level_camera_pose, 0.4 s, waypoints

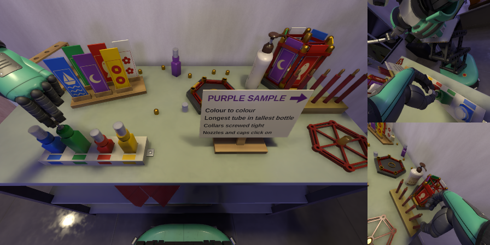R 526 172 370, 0 100 -1, -49 0 87, 38, tips 15 20 124, 23 73 125, 6 73 125, -10 40 66, -21 39 60. L -294 253 210, 2 100 1, -87 1 49, 8, tips 16 -34 124, 24 -58 125, 6 -56 125, -10 -43 56, -22 -41 51. Base. Head 0 40. Camera 1221, 0 79 62, 100 0 0
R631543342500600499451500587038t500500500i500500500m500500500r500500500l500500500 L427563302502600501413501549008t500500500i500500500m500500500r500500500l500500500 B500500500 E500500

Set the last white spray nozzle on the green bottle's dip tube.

Rl500500499 L427565303502600501413501549000t500492498i499503499m500505497r500500501
